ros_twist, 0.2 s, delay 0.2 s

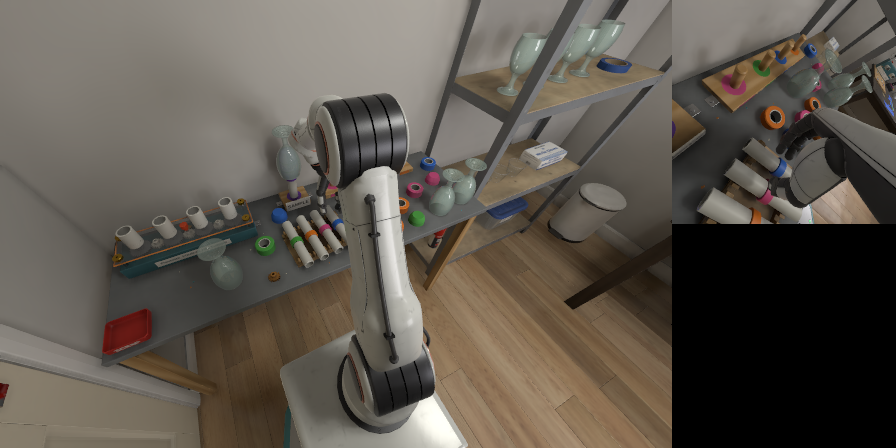R 591 -144 98, -19 25 -95, 6 -96 -27, 42, tips 21 34 177, 33 98 178, 9 98 178, -14 57 94, -30 55 84. Base. Camera 11 122 763, 58 -28 -76, -44 -90 0

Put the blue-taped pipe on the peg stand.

twist: {linear: {x: 0.010, y: -0.025, z: -0.062}, angular: {x: -0.01, y: -0.02, z: 0.02}}
gripper: {position: 0.043}
thumb: {thumb_x: 0.000, thumb_y: 0.000, thumb_z: 0.000}
index: {index_x: 0.000, index_y: 0.000, index_z: 0.000}
middle: {middle_x: 0.000, middle_y: 0.000, middle_z: 0.000}
ring: {ring_x: 0.000, ring_y: 0.000, ring_z: 0.000}
little: {little_x: 0.000, little_y: 0.000, little_z: 0.000}
cmd_vel: {linear: {x: 0.000, y: 0.000}, angular: {z: 0.00}}
